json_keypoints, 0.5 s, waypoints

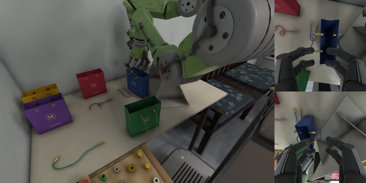R 538 -52 228, -31 1 -95, -3 -100 0, 30, tips 18 -23 146, 18 23 147, -18 23 147, -18 -23 146. L 468 45 174, 18 -1 -98, -4 -100 0, 28, tips 18 22 131, 18 -22 131, -18 -22 130, -18 22 130. Base. Camera -17 477 509, 60 -54 -59, -67 -74 -2
{"right": {"points": [575.1, -54.1, 342.5, 538.7, -27.5, 228.5, 537.1, -77.4, 228.3], "thumb": [18.2, -22.8, 146.4], "index": [18.4, 23.1, 147.0], "middle": [-18.4, 22.9, 146.6], "ring": [-18.4, -22.8, 146.3]}, "left": {"points": [446.7, 45.9, 292.4, 467.1, 20.9, 174.3, 468.8, 69.2, 174.3], "thumb": [18.1, 22.1, 130.8], "index": [18.4, -22.3, 130.8], "middle": [-18.4, -22.1, 130.3], "ring": [-18.4, 21.5, 130.4]}, "base": [0.0, 0.0, 0.000]}

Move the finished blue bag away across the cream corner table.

{"right": {"points": [575.0, -54.1, 342.4, 538.7, -27.5, 228.4, 537.0, -77.5, 228.3], "thumb": [18.2, -23.1, 146.4], "index": [18.4, 23.8, 147.0], "middle": [-18.4, 23.6, 146.7], "ring": [-18.4, -22.4, 146.2]}, "left": {"points": [445.6, 45.1, 253.2, 465.9, 28.1, 135.1, 467.1, 60.7, 135.1], "thumb": [18.1, 14.2, 130.8], "index": [18.4, -11.7, 130.8], "middle": [-18.4, -11.6, 130.3], "ring": [-18.4, 11.0, 130.4]}, "base": [-0.2, 0.0, 0.000]}
